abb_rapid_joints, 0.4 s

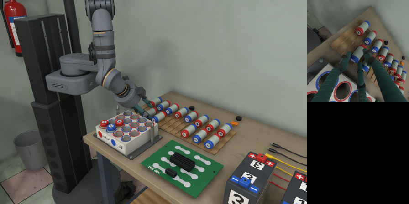R joints -2 54 36 134 34 55 -93, 448 -29 37, 22 62 -76, 26 71 66, 47. Torso joints 751. Base. Camera 816 -867 563, -33 82 -46, 93 37 0
MoveAbsJ [-1.9,54.4,36.2,133.9,34.2,54.8,-92.9], vmax, fine, tool0;
g_MoveTo 46.6;
Set_torso [751.1];
Set_base [0.0,0.0,0.0];

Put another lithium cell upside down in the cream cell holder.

MoveAbsJ [-2.4,55.0,37.3,133.8,35.4,53.8,-93.7], vmax, fine, tool0;
Set_base [0.0,0.1,0.0];
